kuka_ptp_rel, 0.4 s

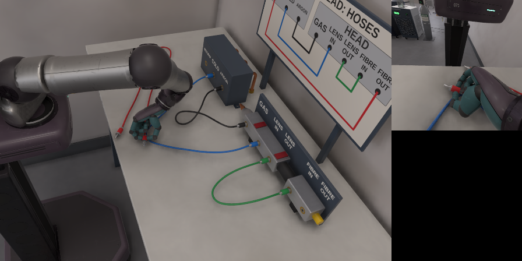R joints 30 72 47 96 136 -85 71, 365 -30 2, -17 -45 -88, -93 37 -1, 3, tips 19 33 106, 18 58 107, 6 44 65, -9 41 57, -21 41 52. Torso joints 745. Base. Camera 190 -749 874, 31 60 -74, 93 -36 9

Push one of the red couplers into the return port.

PTP_REL {A1 0.43, A2 -0.97, A3 0.41, A4 0.64, A5 0.47, A6 -0.39, A7 -0.06}
GRIP(0.0)
SET_thumb({thumb_x -0.3, thumb_y 1.4, thumb_z 0.1})
SET_index({index_x -0.3, index_y -1.7, index_z 0.0})
SET_middle({middle_x 0.0, middle_y 1.0, middle_z -1.0})
SET_ring({ring_x -0.6, ring_y 2.4, ring_z -1.2})
SET_little({little_x -0.6, little_y 1.4, little_z -1.2})
